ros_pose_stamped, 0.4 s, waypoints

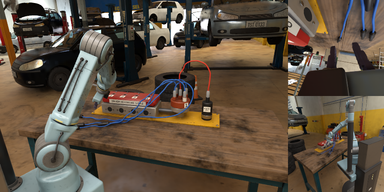R 459 235 123, 0 53 -85, -85 -44 -28, 38. Base. Camera -201 -666 529, 72 61 -33, 63 -78 -5
pose: {position: {x: 0.4594, y: 0.2353, z: 0.1235}, orientation: {x: -0.839, y: 0.468, z: 0.134, w: 0.242}}
gripper: {position: 0.0384}
base: {forward: 0.0000, left: 0.0000, turn_left: 0.000}

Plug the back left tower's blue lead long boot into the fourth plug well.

pose: {position: {x: 0.4386, y: 0.3626, z: 0.0594}, orientation: {x: -0.698, y: 0.610, z: 0.274, w: 0.255}}
